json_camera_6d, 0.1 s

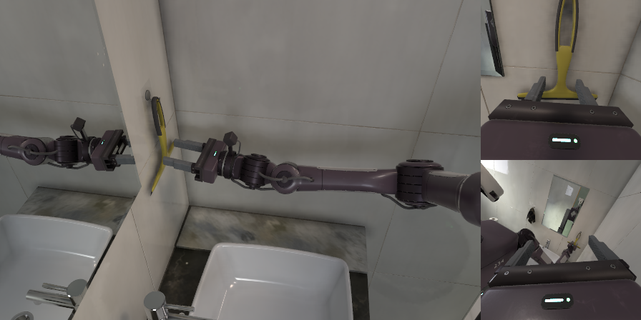R 632 -231 581, -98 20 -6, -20 -89 40, 110. L -164 -19 1002, -97 -21 15, 25 -63 73, 60. Camera 988, -2 -76 -65
{"right": {"position": [0.632, -0.231, 0.581], "rotation": [-0.026, -0.406, -0.913, -0.203, -0.892, 0.403], "gripper": 0.110}, "left": {"position": [-0.164, -0.019, 1.002], "rotation": [0.058, -0.744, -0.666, 0.255, -0.634, 0.730], "gripper": 0.060}}

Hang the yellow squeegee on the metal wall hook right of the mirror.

{"right": {"position": [0.633, -0.231, 0.582], "rotation": [-0.025, -0.406, -0.914, -0.202, -0.893, 0.402], "gripper": 0.110}, "left": {"position": [-0.122, -0.013, 0.996], "rotation": [0.060, -0.744, -0.666, 0.254, -0.634, 0.731], "gripper": 0.060}}
